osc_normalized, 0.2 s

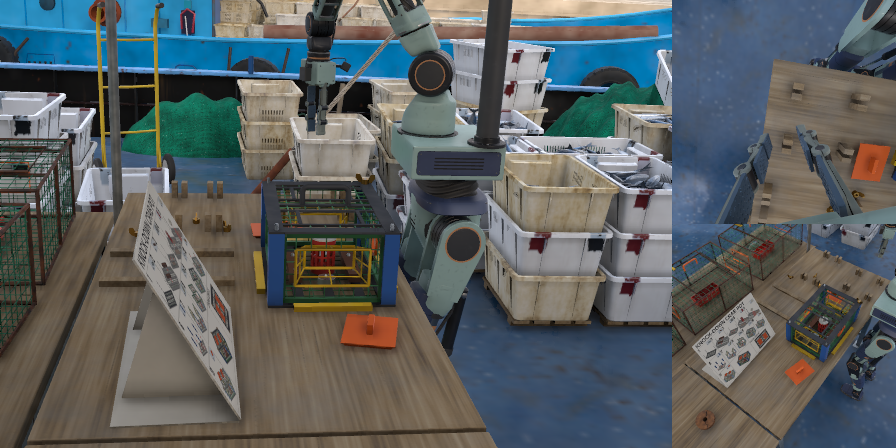R 274 -334 216, 0 0 -100, -43 90 0, 42. Base. Camera 508 2008 681, -12 -94 -31, -99 11 4

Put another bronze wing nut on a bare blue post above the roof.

[0.077, 0.094, -0.038, 0.000, 0.000, 0.181, 0.39, 0.000, 0.000, 0.000]
